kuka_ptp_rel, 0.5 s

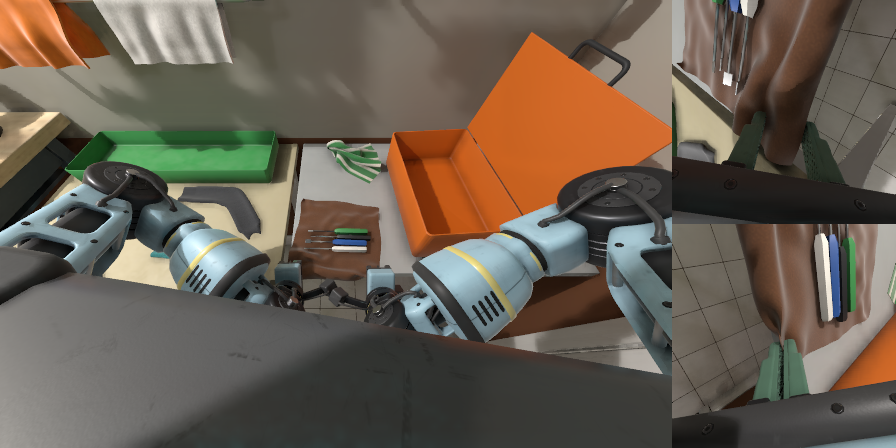R joints 108 12 -128 130 20 -90 35, 371 -43 792, 65 11 -75, 74 14 66, 3. L joints 96 27 -123 135 15 -103 40, 357 137 778, 65 12 -75, -74 -14 -66, 38. Torso joints 415. Base. Head 9 57. Camera 177 11 1309, 53 9 -84, 16 -99 0

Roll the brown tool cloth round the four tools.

R: PTP_REL {A1 -0.02, A2 0.01, A3 -0.03, A4 0.05, A5 -0.05, A6 -0.05, A7 0.04}
R: GRIP(0.0)
L: PTP_REL {A1 0.21, A2 -0.14, A3 0.45, A4 0.50, A5 0.40, A6 -0.74, A7 -0.14}
L: GRIP(34.7)
